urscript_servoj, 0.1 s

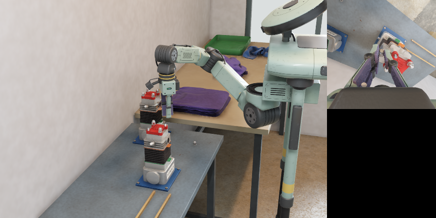R joints 48 110 -62 113 121 -106 -131, 593 91 271, 0 -1 -100, -42 91 -1, 12. Torso joints 604. Base. Camera 188 1638 992, 24 -88 -40, -97 -25 -3
servoj([0.8429, 1.9223, -1.0810, 1.9689, 2.1038, -1.8554, -2.2829])
rq_move(230)
set_torso([0.604])
set_base([0.000, 0.000, 0.0000])

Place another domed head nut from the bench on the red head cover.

servoj([0.7384, 1.9176, -1.0840, 1.9364, 2.0895, -1.8663, -2.4124])
rq_move(254)
set_base([0.000, 0.000, -0.0002])
